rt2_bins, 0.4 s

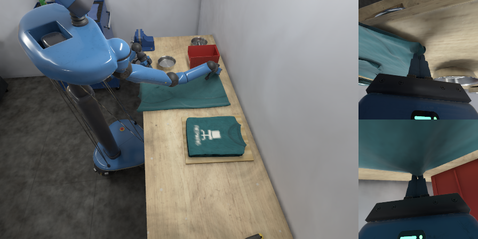R 835 -328 900, 70 14 -70, -20 98 0, 4. L 430 12 901, 24 -40 -88, 85 52 0, 4. Base. Camera -282 -1025 1991, 41 41 -81, 73 -68 3

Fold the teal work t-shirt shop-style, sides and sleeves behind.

0 128 126 137 127 130 124 238 128 125 140 121 128 133 237 128 128 128
